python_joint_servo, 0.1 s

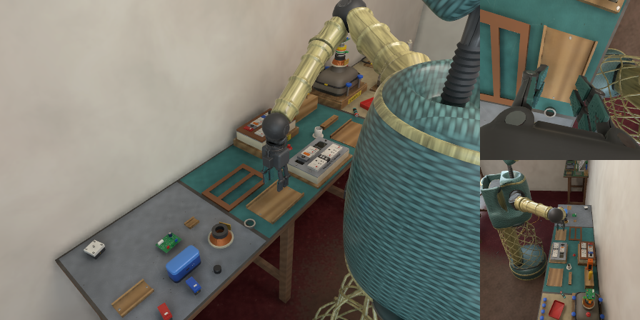R joints 112 57 42 137 -105 -63 8, 477 -245 102, 1 -2 -100, -95 32 -1, 53. Torso joints 717. Camera 124 647 933, 38 -70 -61, -89 -44 -6
arm.servo_j([1.947, 0.989, 0.730, 2.398, -1.839, -1.092, 0.144])
arm.gripper.move(0.053)
torso.move(0.717)

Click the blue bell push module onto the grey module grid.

arm.servo_j([1.898, 0.853, 0.795, 2.375, -1.815, -1.066, 0.262])
